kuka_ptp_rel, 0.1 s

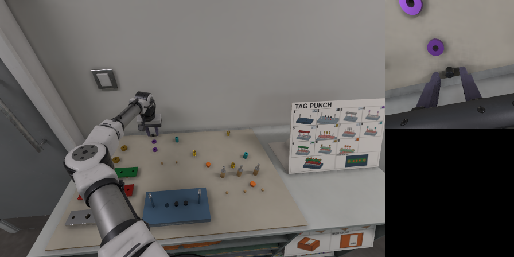R joints -43 91 94 61 -90 -78 -17, 916 150 909, 16 0 -99, 1 100 0, 34. Torso joints 659. Base. Head -5 39. Camera 255 -7 1462, 78 -7 -63, -8 -100 0

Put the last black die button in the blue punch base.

GRIP(0.3)
